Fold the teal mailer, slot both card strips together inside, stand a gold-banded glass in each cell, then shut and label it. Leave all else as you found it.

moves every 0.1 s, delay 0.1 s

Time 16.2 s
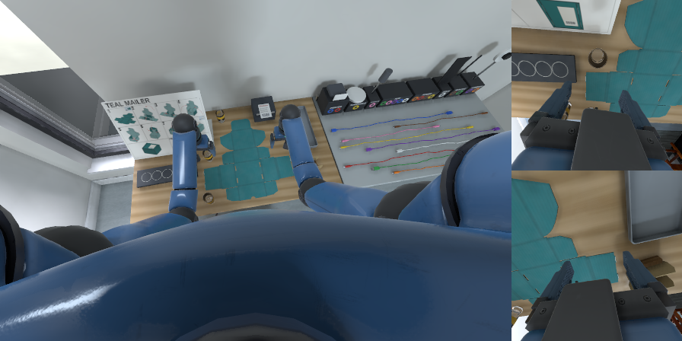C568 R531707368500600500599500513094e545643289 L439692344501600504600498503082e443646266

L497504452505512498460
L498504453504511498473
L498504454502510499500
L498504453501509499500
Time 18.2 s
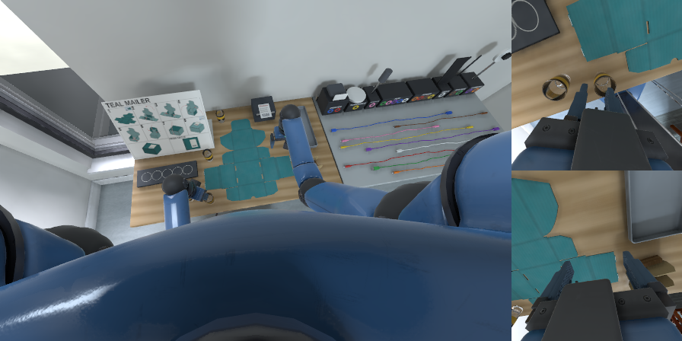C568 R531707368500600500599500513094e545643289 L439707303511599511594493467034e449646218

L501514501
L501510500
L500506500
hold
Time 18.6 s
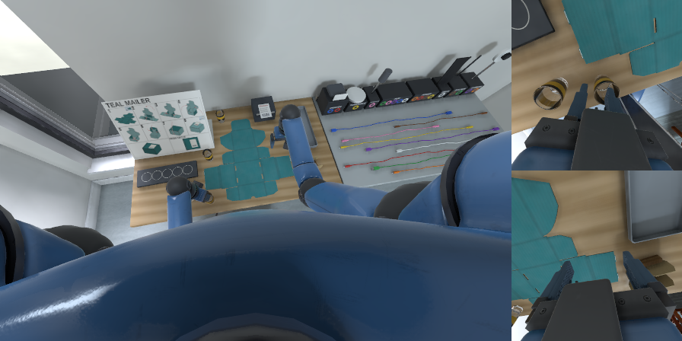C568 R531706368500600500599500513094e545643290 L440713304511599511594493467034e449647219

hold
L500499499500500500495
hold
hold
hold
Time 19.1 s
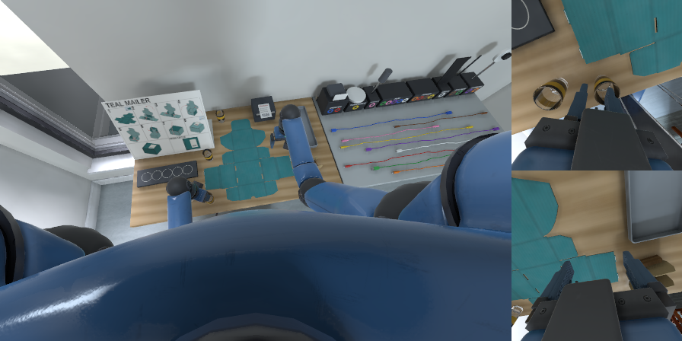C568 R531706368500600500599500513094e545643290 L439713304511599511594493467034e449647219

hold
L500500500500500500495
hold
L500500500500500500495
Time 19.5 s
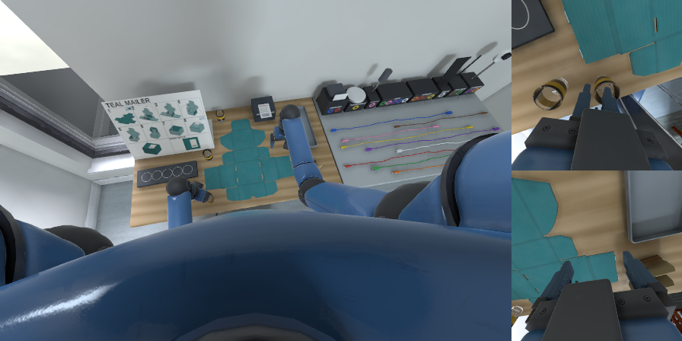C568 R531706368500600500599500513094e545643290 L439713303511599511594493467024e449647219

hold
L500500500500500500495
hold
L500499500500500500496
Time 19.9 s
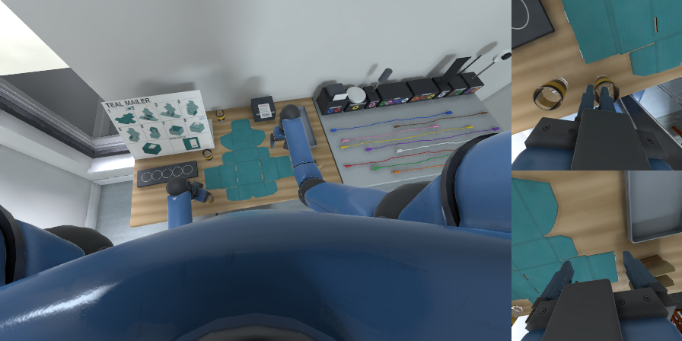C568 R531706368500600500599500513094e545643290 L439713304511599511594493467014e449647219

hold
L500500500500500500497
hold
hold
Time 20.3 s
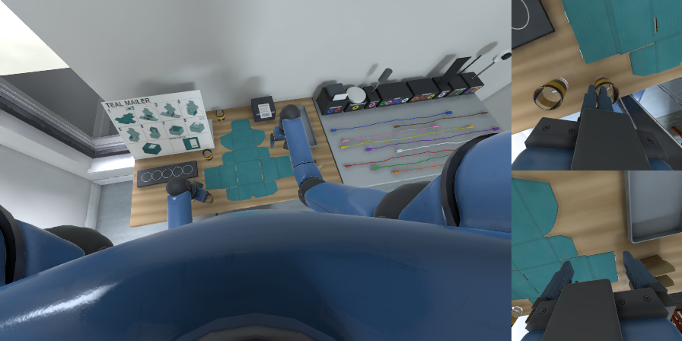C568 R531706368500600500599500513094e545643290 L439713304511599511594493467008e449647219

hold
L500500500500500500497
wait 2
L500483500
L500465500
L500460500
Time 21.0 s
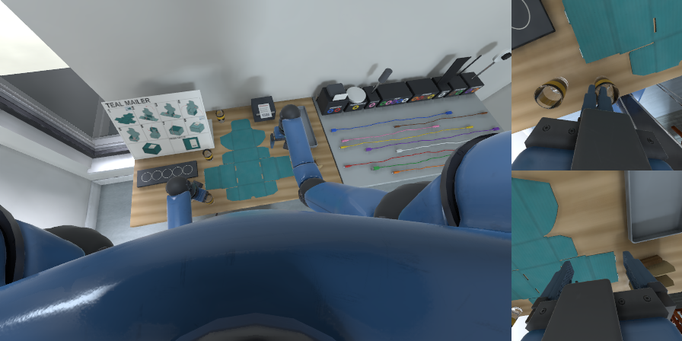C568 R531706368500600500599500513094e545643290 L439710304511599511594493467008e449647219

L500464500
L497473500
L492483499
L486490498
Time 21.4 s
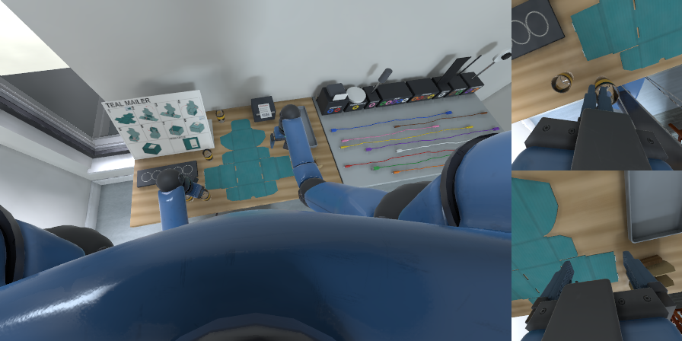C568 R531706368500600500599500513094e545643290 L439694304511599511594493467008e449647219

L479495497
L470498495
L463499493
L460500494
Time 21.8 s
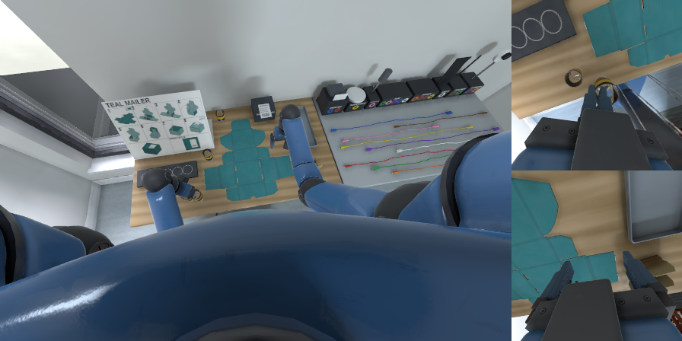C568 R531706368500600500599500513094e545643290 L429691302511599511594493467008e452647222

L460500494499500500500
L460500494
L461500494
L465501495
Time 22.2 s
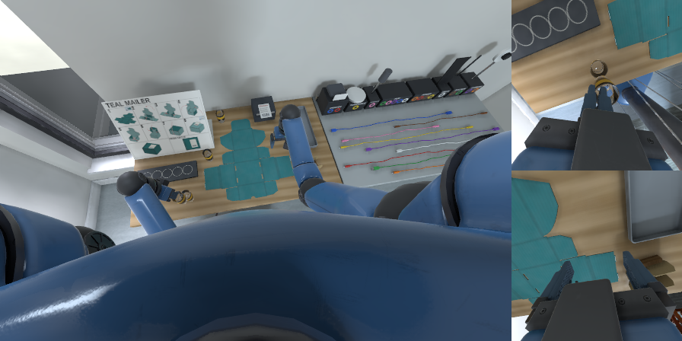C568 R531706368500600500599500513094e545643290 L412691299512599510594492467008e453648231

L472502495
L481506496
L488511498
L495521499
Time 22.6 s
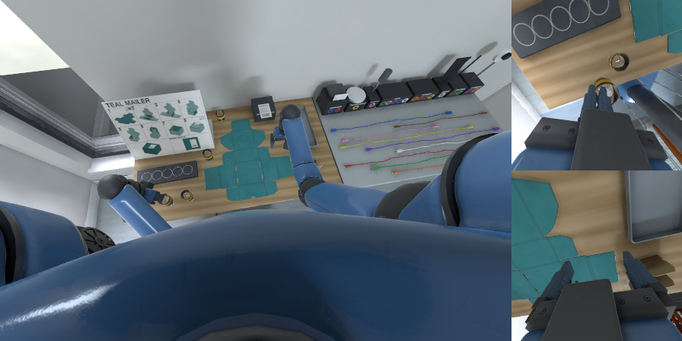C568 R531706368500600500599500513094e545643290 L399693297512599510594492467008e450649237

L498529500
L500535500
L500536499
L501525499
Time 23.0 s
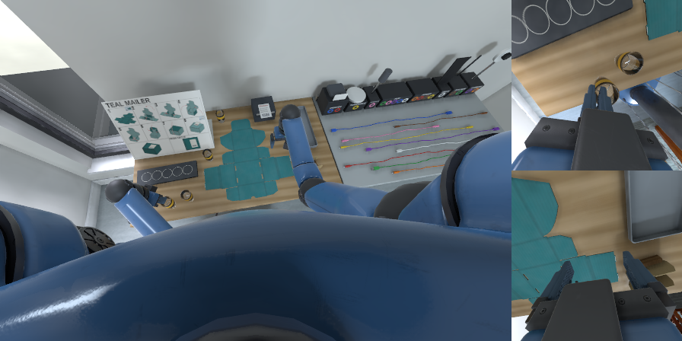C568 R531706368500600500599500513094e545643290 L398705297511599510594493467008e450649237

L500512500500500500507
L500504500
hold
hold
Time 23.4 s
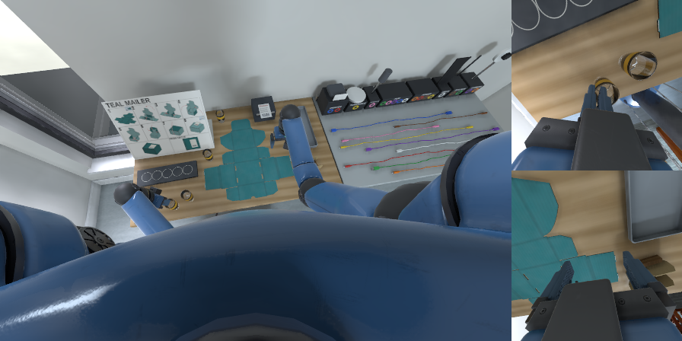C568 R531706368500600500599500513094e545643290 L398713297512599510594492467008e449649237

hold
hold
hold
hold
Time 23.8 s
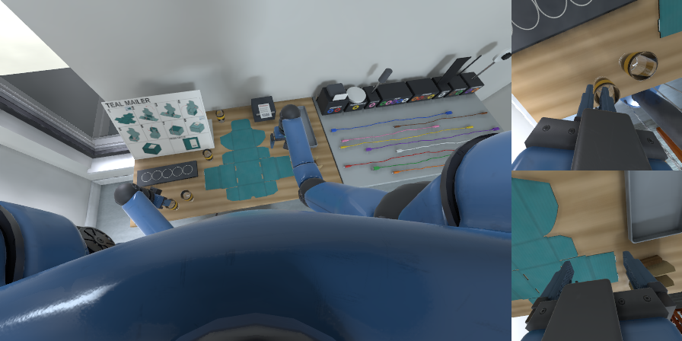C568 R531706368500600500599500513094e545643290 L398713297512599510594492467015e450649237

hold
R499494504500512503460 L500484500
R498489509499524505460 L500470500500500500495
R499486512499528506460 L502472502
R499486512499528507460 L504481504500501500500
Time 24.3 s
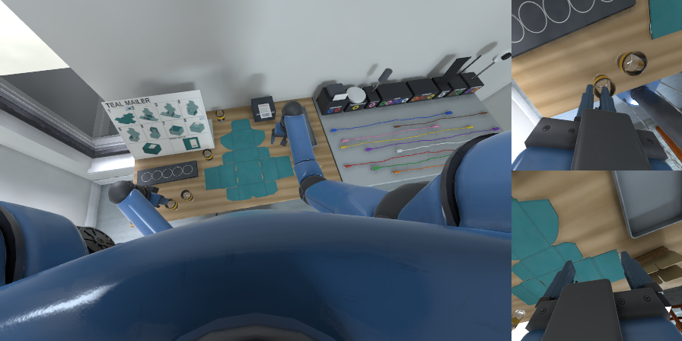C568 R530703371495600500599505490080e545642292 L398705297511599510594493467015e450649237

R499486511499527507460 L507486508
R498485512498527506460 L511490514
R498485513497528506460 L519493523500501500497
R499485513496528507460 L526495531
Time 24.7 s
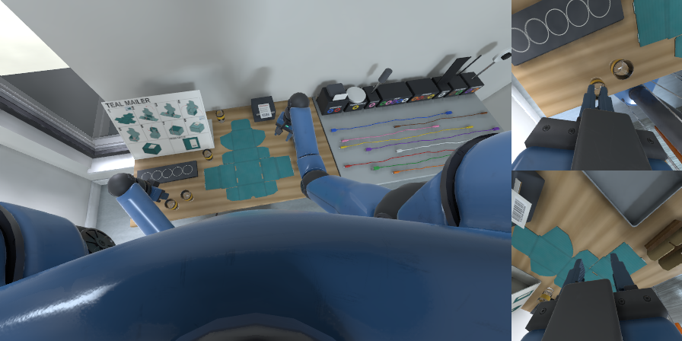C568 R529697376485599502585514449043e546641295 L402699302511599510594493466005e449649237

R499484513495527507464 L529494536500500500497
R499484513494527507500 L530493538
R499485513493527506500 L530490537501499499500
R498485513493526506500 L528488534
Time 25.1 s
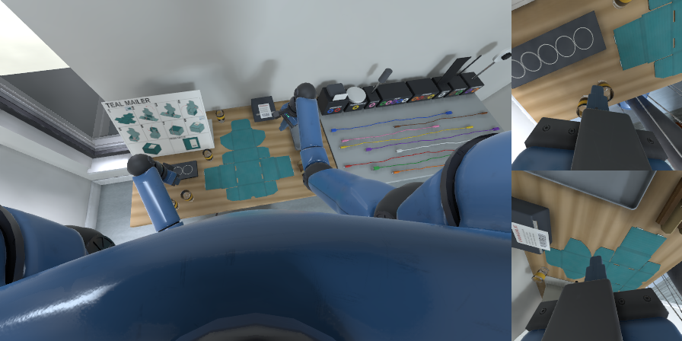C568 R529690382476597502554515417000e548638301 L415696318511599510594493466000e445650241

R498484512492526507500 L517492521
R499485511491526507500
R499485511491526506500
R498487509491524506500
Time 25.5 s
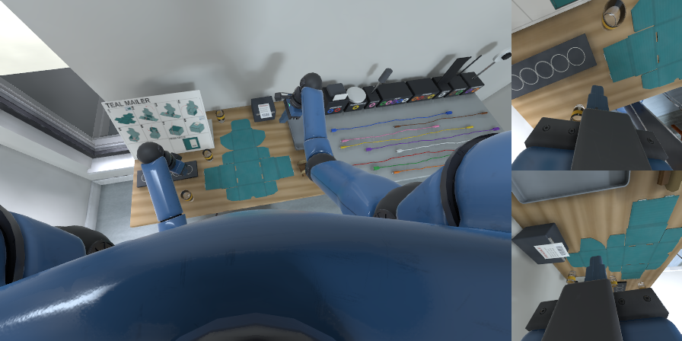C568 R528683387467594501516506402000e549634306 L421694325511599510594493466000e442649246

R499491506494515504500
hold
hold
hold
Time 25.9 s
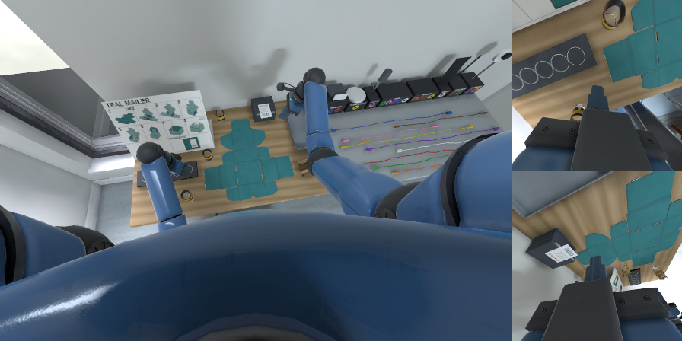C568 R528680390462593500498499400000e550632310 L421694325511599511594493466000e443649246

B497499502
B489495507
B478489514
B468483521
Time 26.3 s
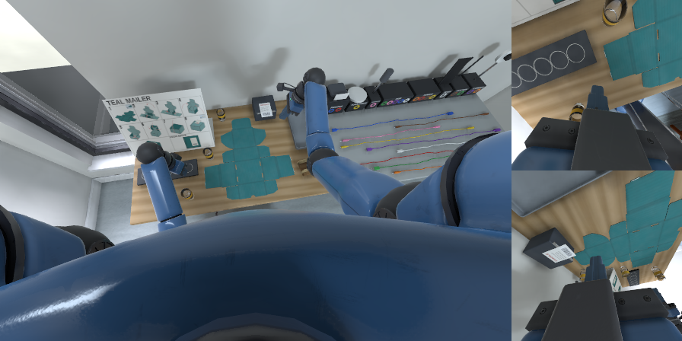C568 R528681389463593500498499400000e551632309 L421694324512599510594492466000e443649245

B460478527
B454475530
B452474532
B454475531
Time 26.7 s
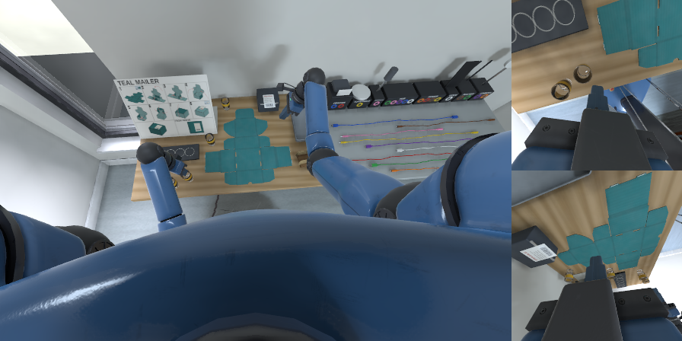C568 R528680390463593500498500400000e550632312 L421694325512599511594493466000e441650249

B457477529
B463481525
B472485520
B482490513
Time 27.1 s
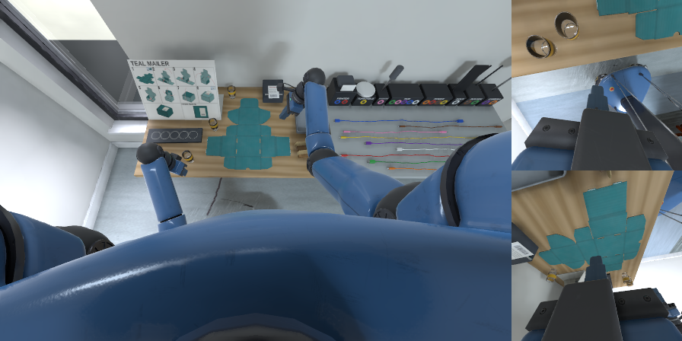C568 R528680390462593501498500400000e550632312 L420693326511599511594493466000e441650248

B492496506
hold
hold
hold
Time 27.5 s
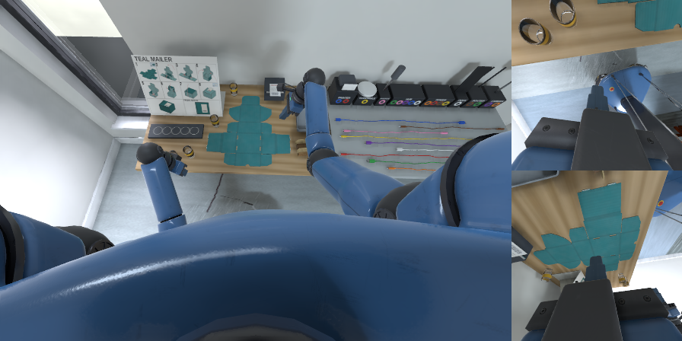C568 R528680390462593501498500400000e550632310 L420693325511599511594493466000e442650246

hold
hold
hold
hold
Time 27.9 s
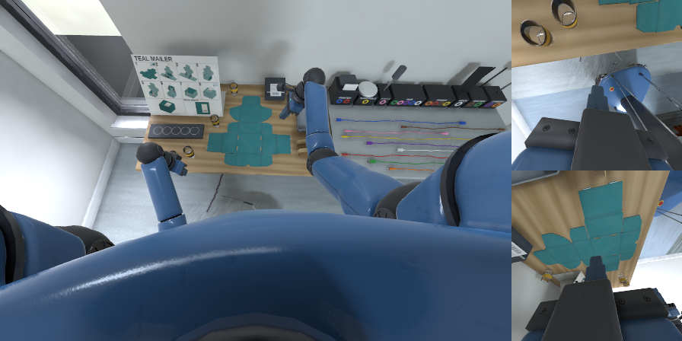C568 R528680390463593500498500400000e550632310 L421694325511599511594493466000e442650246

hold
hold
hold
R500503499e500503500 L500503499e500503500
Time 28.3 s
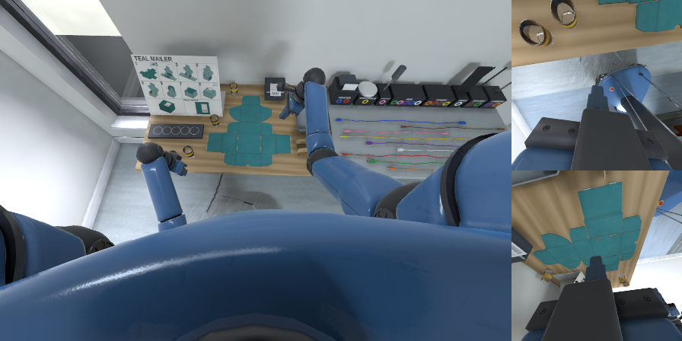C568 R528681390463593500498500400000e551632309 L421694325512599511594493466000e443649245

R501509499e500509500 L501509499e500510500
R501515499e500517500 L501515499e500517500
R500521500e500520500 L500521500e500520500
R499527501e500520500 L499527501e500520499
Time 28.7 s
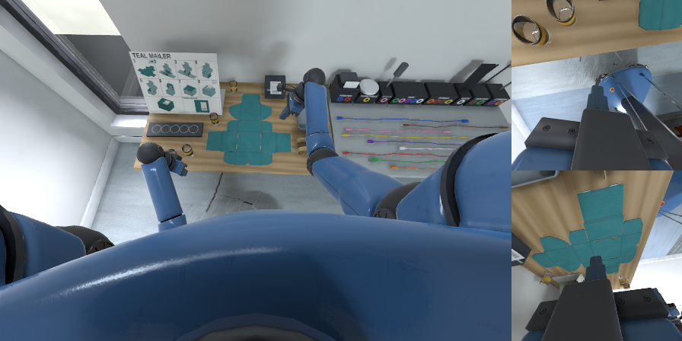C568 R528681390463593501498500400000e550631310 L421694325511599511594493466000e442648246

R499524501e500520500 L499524501e500520500
R500519500e500520500 L500519500e500520500
R500518499e500520500 L500518499e500520500
R501518499e500520500 L500519499e500520500
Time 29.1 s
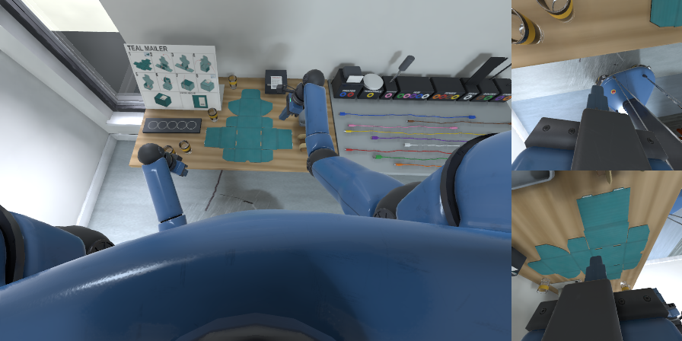C568 R528682390463593500498500400000e551631309 L421695325512599511594493466000e443648245

R500519500e500520500 L500520500e500520500
R500520500e500520500 L500520500e500520500
R500520500e500520500 L500519500e500520500
R500519500e500520500 L500519500e500520500
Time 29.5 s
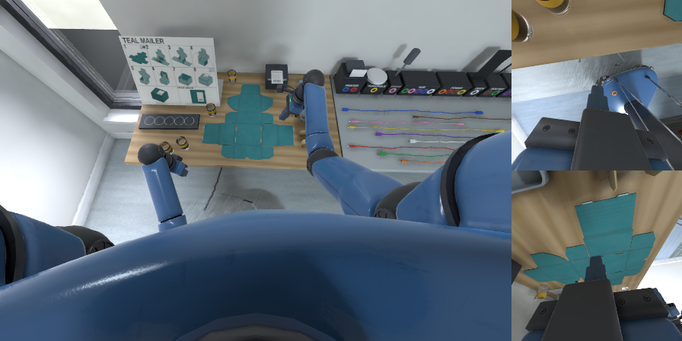C568 R528682390463593500498500400000e550631310 L421695325511599511594493466000e443648245

R500517500e500520500 L500517500e500520500
R500513500e500520500 L500513499e500520501
R500506500e500512500 L500506500e500512501
R500501500 L500501500
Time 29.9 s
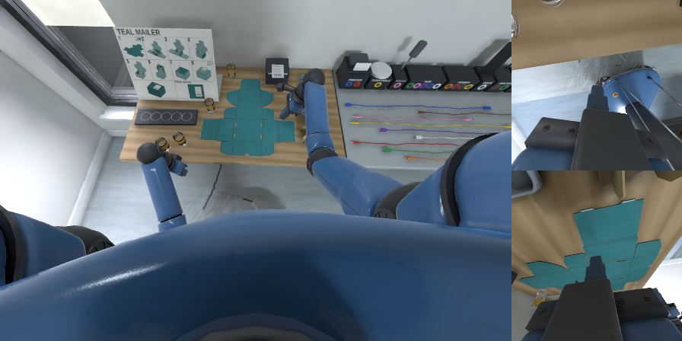C568 R528681390463593500498500400000e550631310 L421694325511599510594493466000e443649245

hold
hold
hold
R501505514 L509495520505497501500
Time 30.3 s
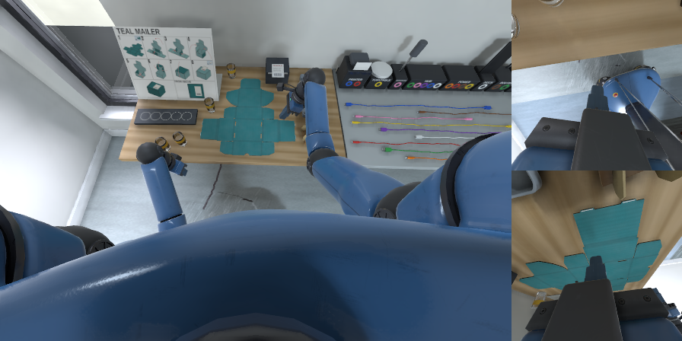C568 R528680390463593500498500400000e550632310 L421693325511599511594493466000e443650246

R502508528501500500500 L518489541511494502500
R502507526 L521488548512494503500
R502505517500500500500 L521490548510495503500
R501502508 L522491547509495502500
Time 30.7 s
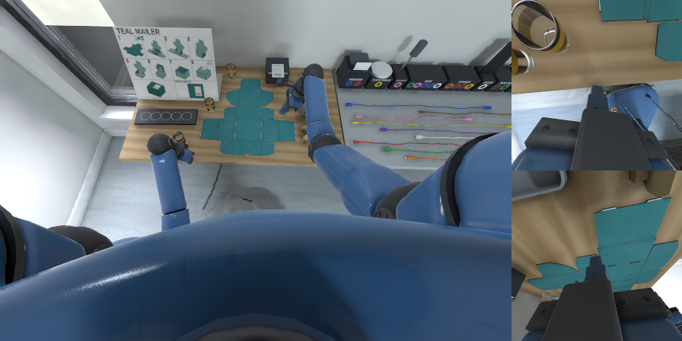C568 R528684399462593501498500400000e551626317 L428690342506597525596501473000e442649249

L521491546509495501500
L521493546507495500500
L520494546505495498500
L520495547505494498500
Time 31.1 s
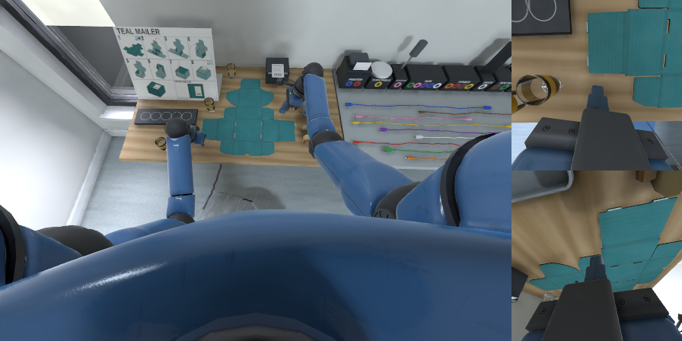C568 R528683400463593501498500400000e551623320 L437686363503593536598504481000e442647262

L520496547505494498500
L520496547504494498500
L519496547504494498500
L519496547504495498500
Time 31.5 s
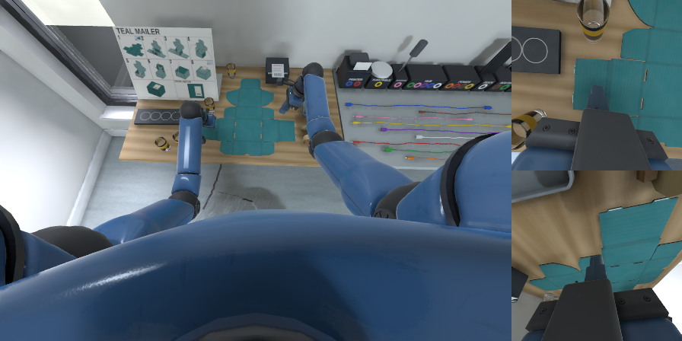C568 R528684400463593501498500400000e551624320 L446685384502591541599502490000e444642278

L517496545504495498500
L513497535504496498500
L508498522503497499500
L503499510
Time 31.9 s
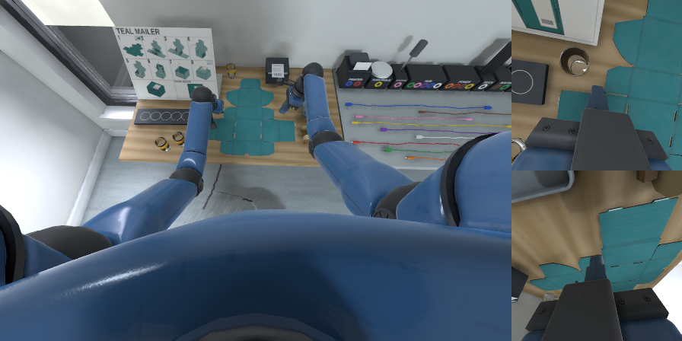C568 R528684400463593501498500400000e551623320 L452684401501589546600500497000e447634293

hold
hold
L500500500
hold
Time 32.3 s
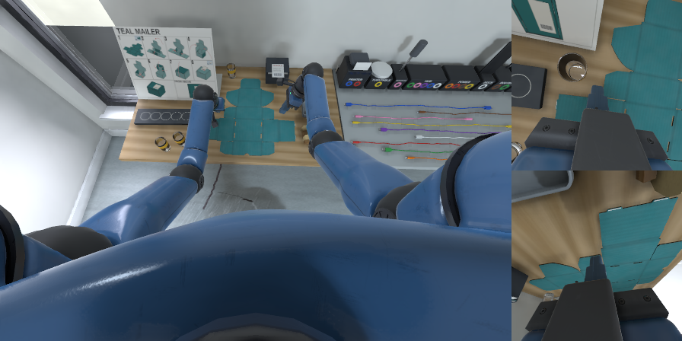C568 R528684400462593501498500400000e551624320 L453683403501588547600500498000e447632295

R500501500 L500501500
R500508501 L500508500
R500516501 L500516500
R500519501 L499519501
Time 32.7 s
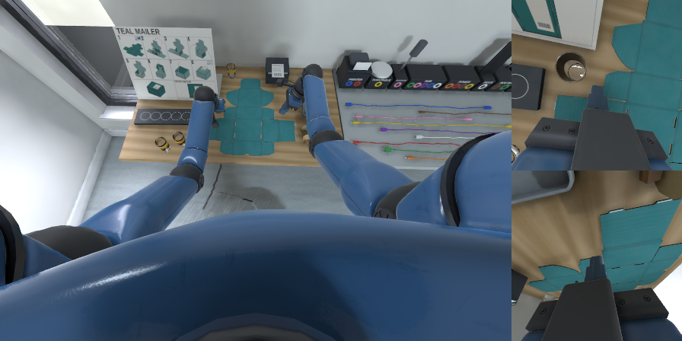C568 R528686401462593501498500400000e551623320 L453686403501588547600500498000e447632296

R500519501 L499518501
R500514499 L500513499
R500508495 L500509495
R498504484 L498504483
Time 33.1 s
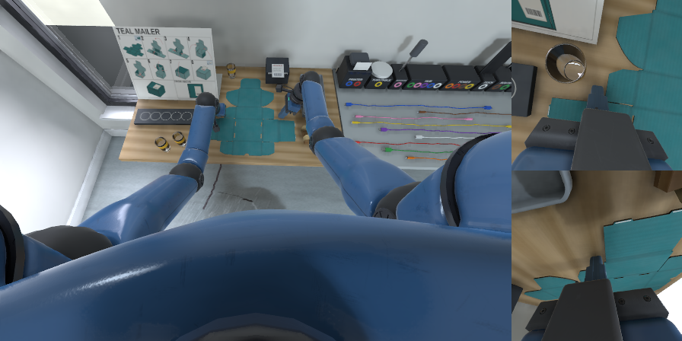C568 R528693400462593501498500400000e551621322 L453693403501588547600500498000e447631296

R496502471 L496502471
R495502463 L495502465499500500500
R494502462 L494502463
R493502463 L494502463
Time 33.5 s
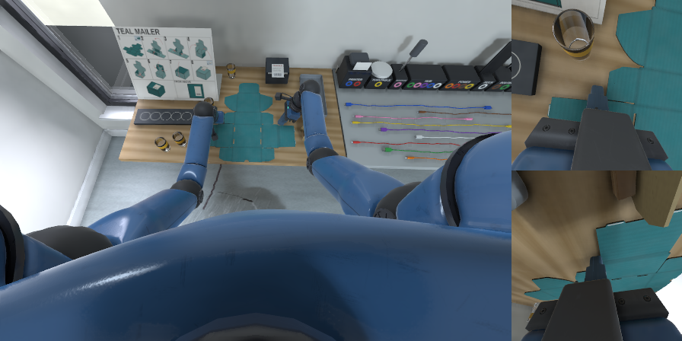C568 R527694389463593502498502400000e550632310 L451693392501588548600500498000e446638286

R493502463 L494502464
R494502464 L494502465
R494502463 L494502464
R493502463 L494501464
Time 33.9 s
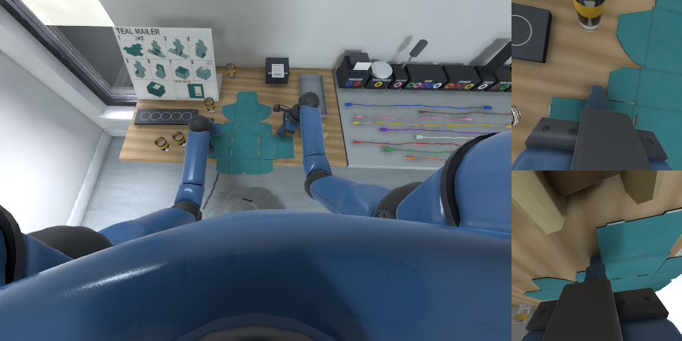C568 R525694374463593502498501400000e550641295 L449693377501588548600500498000e445645271

R493502465 L495501466
R496502477 L497502479
R498500491 L499500493
R499490500 L499491501
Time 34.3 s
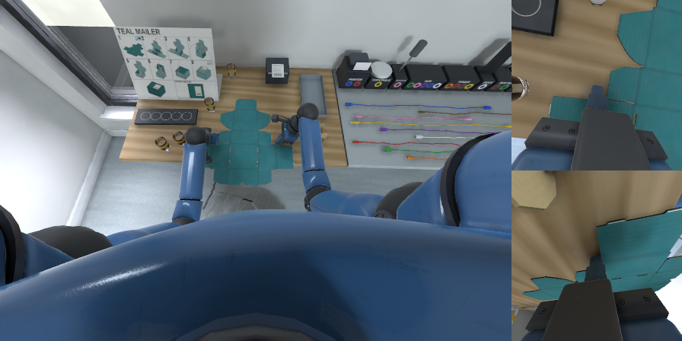C568 R523694364463593502498501400000e549646284 L447693367501588548600500498000e445648259

R500479504498501502538 L502481502500501500500
R497477503491506509500 L513483489504503499500
R494480499483510517500 L525493474508506499500
R493485499480511521500 L531497468510508499500
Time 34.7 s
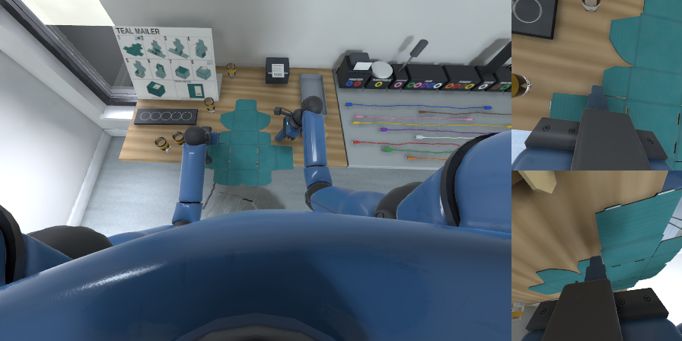C568 R522686364454589495492490401000e550644286 L451687363503586551600499495000e445648256

R494489501479511522500 L532498468510508499500
R495491501478509520500 L531498469509508498500
R495490501476507517500 L531499470509508498500
R496489502474506516500 L531501472507506499500
